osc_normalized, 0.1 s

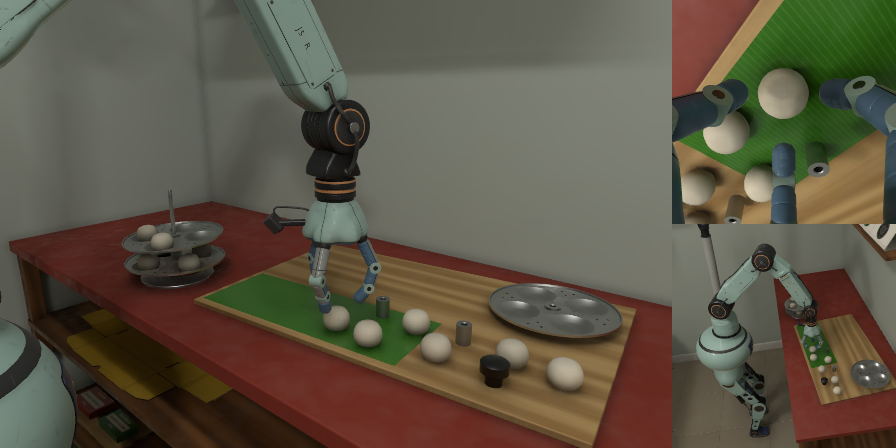R 451 -115 65, -1 0 -100, 96 28 -1, 54, tips 0 -35 146, 30 17 146, -30 17 146. Base. Camera -65 -573 362, 72 64 -26, 66 -75 -1

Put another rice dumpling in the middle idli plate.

[0.000, 0.000, -0.050, 0.000, 0.000, 0.000, 0.32, 0.000, 0.010, -0.003, -0.013, -0.006, -0.003, 0.013, -0.006, -0.003, 0.000, 0.000, 0.000]
